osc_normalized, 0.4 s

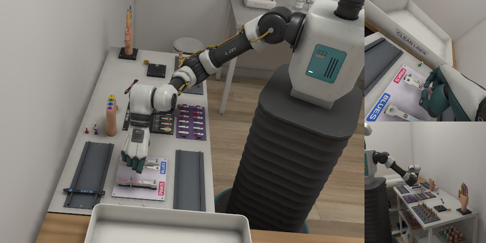R 473 -384 60, 0 0 -100, 91 42 0, 0, tips 18 35 106, 19 55 107, 7 45 66, -10 42 58, -22 41 53. Base. Camera 1105 5 854, -72 -31 -63, -47 87 11

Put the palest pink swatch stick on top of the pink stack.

[0.001, 0.003, 0.001, 0.000, 0.000, 0.000, 0.99, 0.000, 0.000, 0.000, 0.000, 0.000, 0.000, 0.000, 0.000, 0.000, 0.000, 0.000, 0.000, 0.000, 0.000, 0.000, 0.204, 0.104, 0.000]
